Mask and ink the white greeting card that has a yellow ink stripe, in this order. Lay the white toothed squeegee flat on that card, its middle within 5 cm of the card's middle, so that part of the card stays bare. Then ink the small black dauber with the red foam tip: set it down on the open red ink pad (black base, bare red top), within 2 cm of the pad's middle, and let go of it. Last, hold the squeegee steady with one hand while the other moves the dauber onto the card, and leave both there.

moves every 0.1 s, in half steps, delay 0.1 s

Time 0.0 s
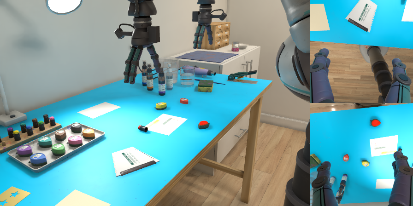C521 R539529457500600500441500420083t500450596i508549597m492549597e589472438 L493533383500600500559500580083t500550596i508451597m492451597e540468364

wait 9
L500500500500502500500
L498504501500510500500t500496500i500504500m500504500
L497510503500522500500t500493500i500507500m500507500
L495516507500534500500t500491498i500509498m500509498
L494520508500542500500t500496501i500503501m500503501
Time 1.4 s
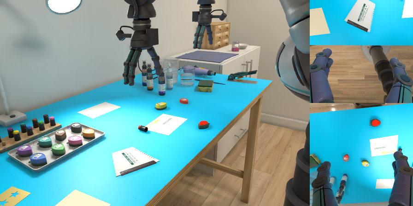C521 R539529457500600500441500420083t500450596i508549597m492549597e589472438 L492534384500600500568500573078t500545596i508456597m492456597e539469363

L491526511500552500500t500501500i500499500m500499500
L489528512500560500500t500499500i500502498m500502498
L489530512500564500500i500502500m500502500
L489530512500564500500t500494501i500506501m500506501
L491532511500564500500t500499498i500501498m500501498
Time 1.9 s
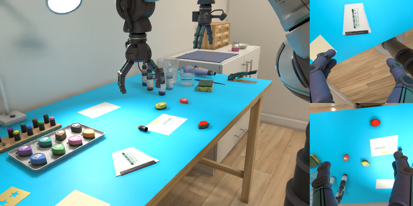C521 R539529457500600500441500420083t500450596i508549597m492549597e589472438 L490542387500600500596500529070t500541596i508460596m492460596e533472362

L491532511500564500500t500498501i500502500m500502500
L489530512500566500500t500494501i500504500m500504500
L489530512500566500500t500500499i500499500m500499500
L489532512500564500500t500496500i500502500m500502500
L489532512502564499500t500493500i500505500m500505500
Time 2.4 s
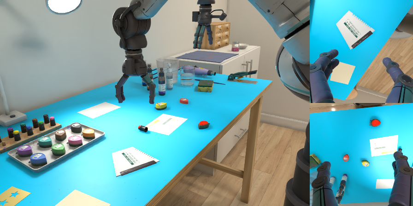C521 R539529457500600500441500420083t500450596i508549597m492549597e589472438 L487549390500600500597500475061t500536597i508464596m492464596e525477361

L489530512502566499500t500490500i500507500m500507500
L489530512501566502500t500503499i500498500m500498500
L489532512501564502500t500508497i500494498m500494498
L489532512500564500500
L489532512500566500500
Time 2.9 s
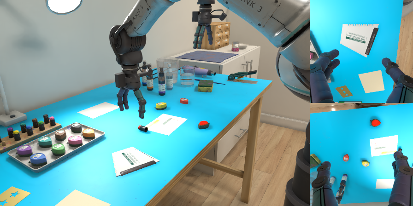C521 R539529457500600500441500420083t500450596i508549597m492549597e589472438 L484559393500600500561500420062t500536595i508463596m492463596e518484361

L489530512500566500500
L489530512500566500500
L489532512500566500500
L489532512500564500500
L491530511500564500500
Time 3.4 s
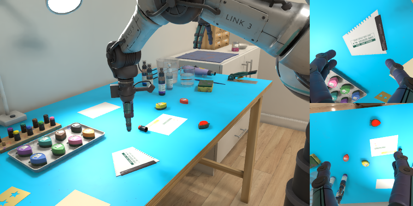C521 R539529457500600500441500420083t500450596i508549597m492549597e589472438 L481568396500600500503500400067t500539593i508461594m492461594e512494361

L491530511500566500500
L489532512500566500500
L489530512500562500500
L491528511500558500500
L492526509500554500500
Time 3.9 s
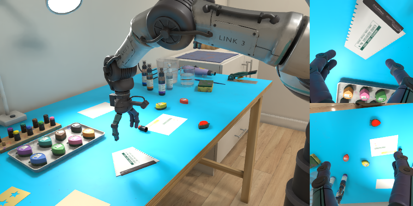C521 R539529457500600500441500420083t500450596i508549597m492549597e589472438 L478576399500600500447500415067t500539593i508461594m492461594e509504363

L492524509500550500500
L494520508500542500500
L495520507501536502500
L497524505501530502500
L497528505500522500500
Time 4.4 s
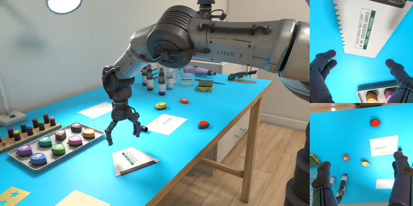C521 R539529457500600500441500420083t500450596i508549597m492549597e589472438 L476582402500600500418500443067t500539593i508461594m492461594e508512365

L497528503500512500500
L500522500
L500512500
L500504500500500500500
hold
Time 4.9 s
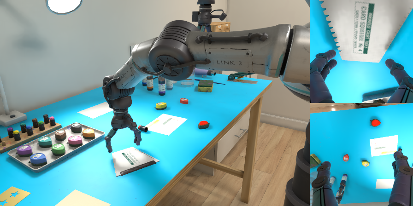C521 R539529457500600500441500420083t500450596i508549597m492549597e589472438 L475588402500600500414500450067t500539593i508461594m492461594e509519366

hold
L499506498
L497512497
L499514498500500497500
L500512500
L500512500500500500500
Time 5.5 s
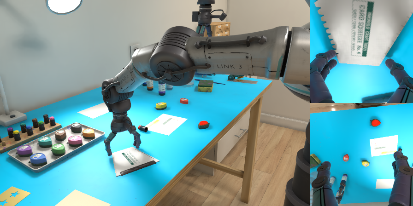C521 R539529457500600500441500420083t500450596i508549597m492549597e589472438 L475590402501600500413501450067t500539593i508461594m492461594e509521367

L500510500
hold
hold
Lt500499499i500503499m500502499
L500506500t500495496i500506495m500506495
hold
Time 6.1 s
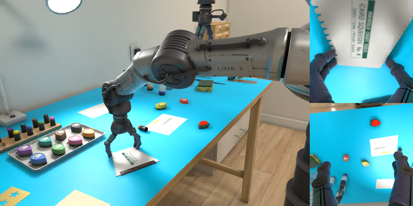C521 R539529457500600500441500420083t500450596i508549597m492549597e589472438 L475592402500600500413500450067t500539593i508461593m492461594e509523367

Lt500495496i500506495m500505495
Lt500497501i500502501m500500501
Lt500495503i500505502m500502503
Lt500491503i500507502m500504503
L502504499t500491502i500509501m500506501
Lt500489499i500510498m500507498
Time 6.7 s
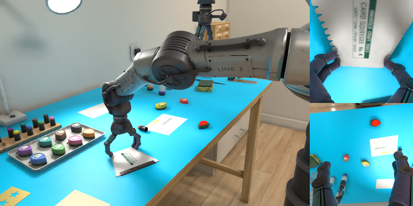C521 R539529457500600500441500420083t500450596i508549597m492549597e589472438 L475592402500600500413500450059t500536591i508464591m492467592e510523367

Li500510498m500506498
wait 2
Lm500506500
L502502499
L502492499
L502480499
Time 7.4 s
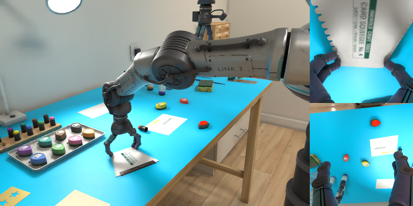C521 R539529457500600500441500420083t500450596i508549597m492549597e589472438 L475592402500600500413500450059t500536590i508464590m492467590e510523367

L503464500500494500500
L505460503500488500500
L508472506500480500500
L513486510500474500500
L515496511500468500500
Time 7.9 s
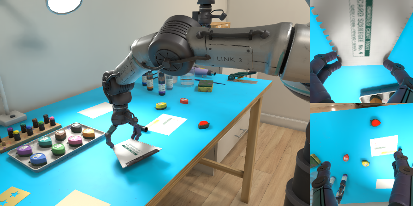C521 R539529457500600500441500420083t500450596i508549597m492549597e589472438 L476585403500600500418500443058t500535591i508464590m492468591e509516366

L516498513500464500500
L516498513502462499500
L517500511499462498500
L519500513499462498500
L519498513500464500500
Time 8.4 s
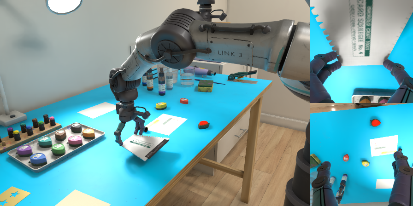C521 R539529457500600500441500420083t500450596i508549597m492549597e589472438 L480584406501600500438501421058t500535591i508464590m492468591e511514369

L517498511500464500500
L517498511500462500500
L519500513500462500500
L516498513500462500500
L516498513500462500500e506496508
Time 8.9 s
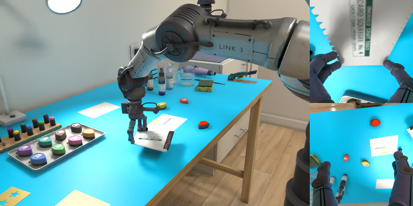C521 R539529457500600500441500420083t500450596i508549597m492549597e589472438 L485584409501600500472500404058t500535591i508464590m492468591e513511372

L517500511500464500500e505496506
L519500513500464500500
L519498513500462500500
L517498511500462500500
L517498511500462500500
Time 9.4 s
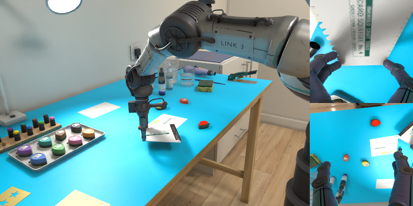C521 R539529457500600500441500420083t500450596i508549597m492549597e589472438 L489584413501600500507500400058t500535591i508464590m492468591e515510375

L516498513500464500500
L516500513500464500500
L517500514500462500500
L519498513500462500500
L517498511500462500500
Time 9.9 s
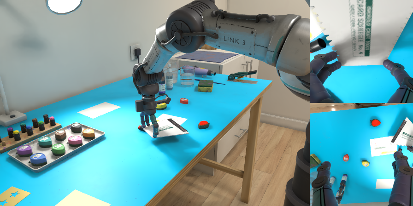C521 R539529457500600500441500420083t500450596i508549597m492549597e589472438 L494584417500600500541500409058t500535591i508464590m492468591e518509378

L517500511502462499500
L516500513502464499500
L516498513500464500500
L519498513500462500500
L519498513499462498500
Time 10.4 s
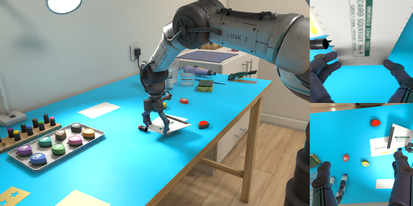C521 R539529457500600500441500420083t500450596i508549597m492549597e589472438 L498584420501600501570500428058t500535591i508464590m492468591e522508382

L517498511499464498500
L517500511500464500500
L517500511500462500500
L517498514500462500500
L516498513500464500500
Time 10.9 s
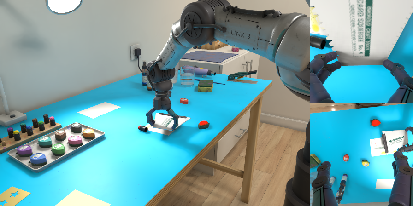C521 R539529457500600500441500420083t500450596i508549597m492549597e589472438 L503584423501600501590500457058t500535591i508464590m492468591e526507385

L517498511500464500500e505500503
L516498510500466500500e499500498
L513498510500470500500e501502502
L511500509500474500500e501504502
L512502508500476500500e501504502
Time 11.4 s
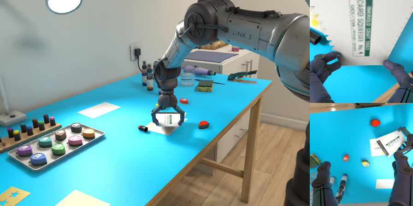C521 R539529457500600500441500420083t500450596i508549597m492549597e589472438 L507583426501600501599500488058t500535591i508464590m492468591e528508386

L511508507502478499500e498510504
L509518505502484499500e498514501
L505526503500490500500e496524501
L501528502
L500524500500498500500
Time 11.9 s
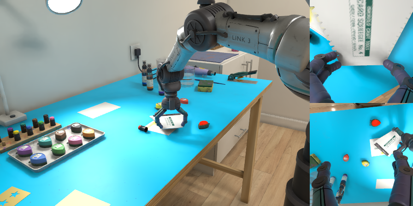C521 R539529457500600500441500420083t500450596i508549597m492549597e589472438 L510587428501600501600499505058t500535591i508464590m492468591e528511387

L500516500
L500508500
hold
hold
hold
L502496499t500495499i500505500m500502500
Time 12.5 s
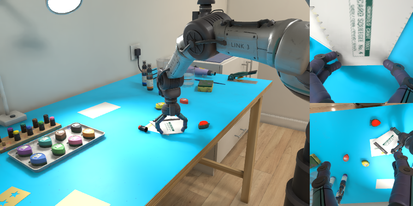C521 R539529457500600500441500420083t500450596i508549597m492549597e589472438 L510591428501600501600499506058t500535591i508464590m492468591e528515387

L502492499t500499500i500500499m500500501
L500490500t500501501i500499501m500499501
L500486500
L500478500t500504503i500496504m500495503
L500470500t500503502i500498504m500495503
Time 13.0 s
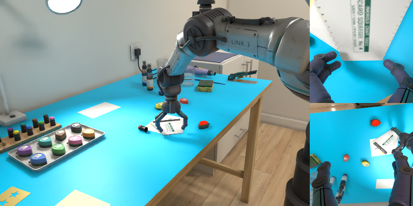C521 R539529457500600500441500420083t500450596i508549597m492549597e589472438 L510588428501600501600499506060t500536592i508463591m492467592e528513387

L500462500m500495502
L500460500t500501500
L500474500
L502490499
hold
